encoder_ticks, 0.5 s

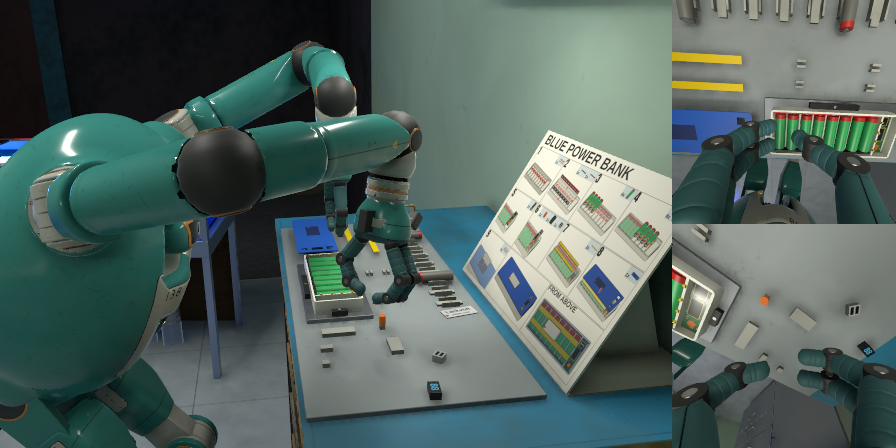R joints 127 67 -88 98 108 -100 96, 494 -215 84, -15 -18 -97, 78 -63 0, 26, tips 0 -22 129, 12 21 131, -12 20 130. L joints 139 57 -91 112 -66 81 2, 430 63 102, 0 0 -100, 19 -98 0, 15, tips 0 17 145, 12 -15 147, -12 -16 147. Torso joints 374. Base. Camera 512 -1047 481, -7 94 -32, 100 7 -2
3492,2810,1051,3164,3281,916,3144,26,0,-22,129,12,21,131,-12,20,130,3628,2702,1017,3325,1293,2968,2070,15,0,17,145,12,-15,147,-12,-16,147,374,0,0,2048

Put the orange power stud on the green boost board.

3442,2917,1086,2991,3200,958,2479,26,0,-22,129,12,22,131,-12,20,130,3620,2408,1012,3002,1295,2973,2045,16,0,17,145,12,-16,147,-12,-16,147,374,0,0,2048
